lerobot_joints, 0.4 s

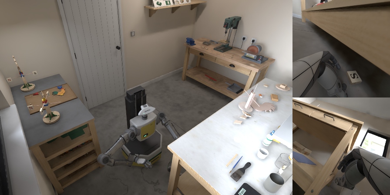R joints 26 86 -84 139 -74 -62 130, 436 -227 366, 75 30 -59, 56 17 81, 23, tips 15 31 134, 25 70 135, 7 71 135, -11 43 71. L joints 64 14 -130 69 17 -73 -145, 689 91 20, 72 -27 -64, -35 -94 0, 32, tips 14 -18 123, 16 -84 125, 7 -47 80, -11 -43 71. Torso joints 96. Base. Camera 1238 -932 2081, -63 51 -59, 62 78 0
{"right_j1.pos": 26.2, "right_j2.pos": 85.6, "right_j3.pos": -84.2, "right_j4.pos": 139.1, "right_j5.pos": -73.6, "right_j6.pos": -62.4, "right_j7.pos": 129.7, "right_grip.pos": 23, "right_thumb_x.pos": 15.3, "right_thumb_y.pos": 30.9, "right_thumb_z.pos": 134.4, "right_index_x.pos": 25.3, "right_index_y.pos": 70.3, "right_index_z.pos": 135.2, "right_middle_x.pos": 7.0, "right_middle_y.pos": 70.6, "right_middle_z.pos": 135.2, "right_ring_x.pos": -11.1, "right_ring_y.pos": 43.5, "right_ring_z.pos": 71.2, "left_j1.pos": 63.6, "left_j2.pos": 14.5, "left_j3.pos": -129.9, "left_j4.pos": 69.5, "left_j5.pos": 17.2, "left_j6.pos": -73.5, "left_j7.pos": -145.4, "left_grip.pos": 30, "left_thumb_x.pos": 14.2, "left_thumb_y.pos": -17.7, "left_thumb_z.pos": 123.4, "left_index_x.pos": 16.4, "left_index_y.pos": -83.8, "left_index_z.pos": 124.7, "left_middle_x.pos": 6.8, "left_middle_y.pos": -47.1, "left_middle_z.pos": 79.9, "left_ring_x.pos": -10.7, "left_ring_y.pos": -43.4, "left_ring_z.pos": 71.3, "t1.pos": 96.4, "forward.pos": 0.0, "left.pos": 0.0, "turn_left.pos": 0.0}

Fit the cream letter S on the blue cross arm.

{"right_j1.pos": 26.2, "right_j2.pos": 85.6, "right_j3.pos": -84.2, "right_j4.pos": 139.1, "right_j5.pos": -73.6, "right_j6.pos": -62.4, "right_j7.pos": 129.6, "right_grip.pos": 23, "right_thumb_x.pos": 15.7, "right_thumb_y.pos": 30.9, "right_thumb_z.pos": 134.5, "right_index_x.pos": 25.1, "right_index_y.pos": 71.0, "right_index_z.pos": 135.7, "right_middle_x.pos": 6.9, "right_middle_y.pos": 70.8, "right_middle_z.pos": 135.4, "right_ring_x.pos": -11.1, "right_ring_y.pos": 43.6, "right_ring_z.pos": 70.5, "left_j1.pos": 60.6, "left_j2.pos": 10.2, "left_j3.pos": -126.8, "left_j4.pos": 55.8, "left_j5.pos": 17.9, "left_j6.pos": -66.7, "left_j7.pos": -151.5, "left_grip.pos": 31, "left_thumb_x.pos": 14.0, "left_thumb_y.pos": -17.7, "left_thumb_z.pos": 123.4, "left_index_x.pos": 16.3, "left_index_y.pos": -83.8, "left_index_z.pos": 124.8, "left_middle_x.pos": 6.8, "left_middle_y.pos": -47.1, "left_middle_z.pos": 79.9, "left_ring_x.pos": -10.7, "left_ring_y.pos": -43.1, "left_ring_z.pos": 71.5, "t1.pos": 96.1, "forward.pos": 0.0, "left.pos": 0.1, "turn_left.pos": 0.0}
